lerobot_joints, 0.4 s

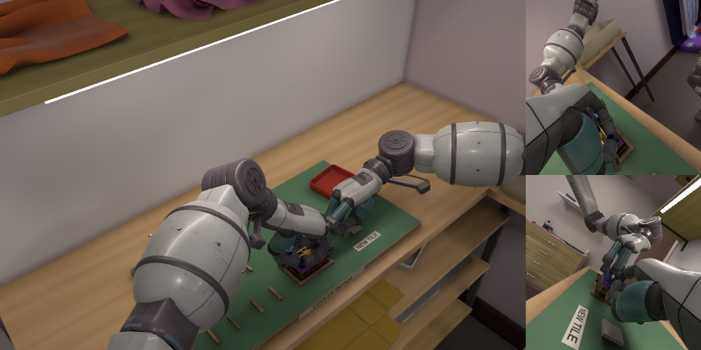R joints 55 47 -55 91 133 -54 -89, 619 -93 24, 0 61 -79, 2 79 61, 0, tips 44 95 117, 41 136 150, 8 49 80. L joints 75 39 -69 102 94 -71 -56, 586 29 62, 0 0 -100, 32 95 0, 0, tips 22 -44 132, 29 -70 135, 9 -56 78. Torso joints 501. Base. Camera 135 471 799, 61 -48 -63, -64 -77 -3
{"right_j1.pos": 55.0, "right_j2.pos": 47.1, "right_j3.pos": -54.7, "right_j4.pos": 90.5, "right_j5.pos": 132.7, "right_j6.pos": -53.9, "right_j7.pos": -89.0, "right_grip.pos": 0, "right_thumb_x.pos": 44.2, "right_thumb_y.pos": 95.5, "right_thumb_z.pos": 116.8, "right_index_x.pos": 40.5, "right_index_y.pos": 136.1, "right_index_z.pos": 149.5, "right_middle_x.pos": 7.5, "right_middle_y.pos": 49.5, "right_middle_z.pos": 80.3, "left_j1.pos": 75.0, "left_j2.pos": 39.0, "left_j3.pos": -68.6, "left_j4.pos": 102.1, "left_j5.pos": 93.8, "left_j6.pos": -71.0, "left_j7.pos": -55.9, "left_grip.pos": 0, "left_thumb_x.pos": 21.5, "left_thumb_y.pos": -43.9, "left_thumb_z.pos": 132.1, "left_index_x.pos": 29.4, "left_index_y.pos": -69.6, "left_index_z.pos": 135.0, "left_middle_x.pos": 8.7, "left_middle_y.pos": -56.3, "left_middle_z.pos": 78.4, "t1.pos": 501.4, "forward.pos": 0.0, "left.pos": 0.0, "turn_left.pos": 0.0}

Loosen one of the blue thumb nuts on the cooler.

{"right_j1.pos": 55.7, "right_j2.pos": 47.2, "right_j3.pos": -56.1, "right_j4.pos": 90.6, "right_j5.pos": 130.3, "right_j6.pos": -53.1, "right_j7.pos": -88.0, "right_grip.pos": 0, "right_thumb_x.pos": 44.1, "right_thumb_y.pos": 95.4, "right_thumb_z.pos": 116.7, "right_index_x.pos": 37.3, "right_index_y.pos": 111.0, "right_index_z.pos": 155.6, "right_middle_x.pos": 7.5, "right_middle_y.pos": 49.5, "right_middle_z.pos": 80.1, "left_j1.pos": 72.8, "left_j2.pos": 43.0, "left_j3.pos": -68.5, "left_j4.pos": 108.6, "left_j5.pos": 82.0, "left_j6.pos": -61.0, "left_j7.pos": -31.8, "left_grip.pos": 0, "left_thumb_x.pos": 27.5, "left_thumb_y.pos": -59.5, "left_thumb_z.pos": 124.1, "left_index_x.pos": 30.0, "left_index_y.pos": -53.9, "left_index_z.pos": 125.1, "left_middle_x.pos": 8.7, "left_middle_y.pos": -56.4, "left_middle_z.pos": 78.3, "t1.pos": 501.7, "forward.pos": 0.0, "left.pos": 0.0, "turn_left.pos": 0.0}
